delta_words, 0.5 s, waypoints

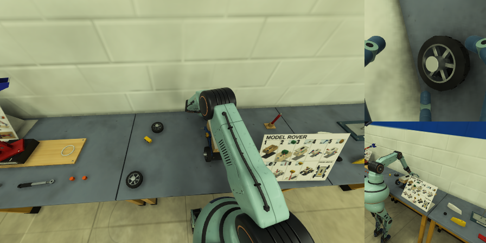R 211 711 659, 62 67 41, -56 75 -36, 113, tips 0 -65 146, 56 32 147, -56 33 147. Base. Camera 767, 0 78 62, 100 0 0

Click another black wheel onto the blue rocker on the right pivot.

R right 16 down 16 away 10 tipaway 0 open 1t500500500i499500500m500500500 B500500500
